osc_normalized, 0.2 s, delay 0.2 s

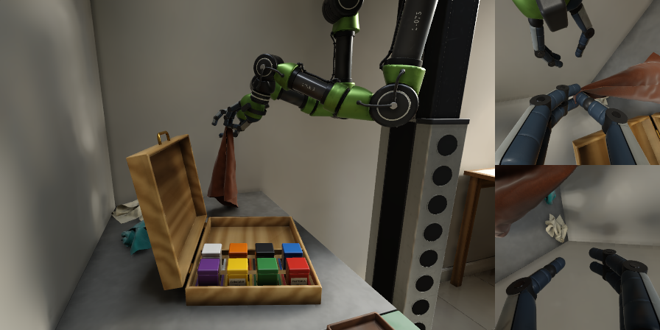R 552 -197 316, 87 15 -47, 46 8 88, 35, tips 0 -27 146, 12 25 147, -12 25 146. L 512 -84 342, 62 -63 -47, -33 33 -88, 0, tips 0 3 146, 12 -4 148, -12 -4 147. Base. Camera 530 827 399, -8 -97 -22, -100 9 0

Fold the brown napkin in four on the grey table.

[0.000, 0.000, 0.000, 0.000, 0.000, 0.000, 0.44, 0.000, 0.000, 0.000, 0.000, 0.000, 0.000, 0.000, 0.000, 0.000, 0.000, 0.000, 0.000, 0.000, 0.000, 0.000, 1.00, 0.000, 0.000, 0.000, 0.000, 0.000, 0.000, 0.000, 0.000, 0.000, 0.000, 0.000, 0.000]
